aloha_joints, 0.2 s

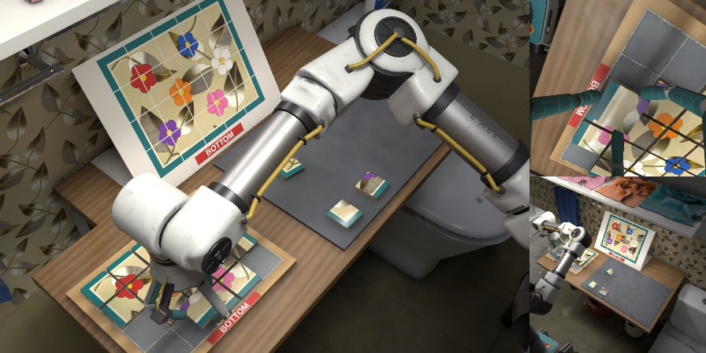R joints 124 8 -104 100 115 -86 93, 527 69 57, -3 -17 -99, 99 -12 -1, 53, tips 0 -28 199, 30 18 200, -30 17 199. Torso joints 246. Base. Camera 204 388 859, 36 -56 -74, -84 -55 1
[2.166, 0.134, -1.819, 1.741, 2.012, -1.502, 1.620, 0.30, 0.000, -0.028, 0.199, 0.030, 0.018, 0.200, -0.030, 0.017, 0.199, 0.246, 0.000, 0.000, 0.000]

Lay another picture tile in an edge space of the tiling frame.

[2.145, 0.082, -1.816, 1.689, 2.000, -1.502, 1.626, 0.22, 0.000, -0.027, 0.198, 0.021, 0.016, 0.198, -0.022, 0.014, 0.198, 0.246, 0.000, 0.000, 0.000]
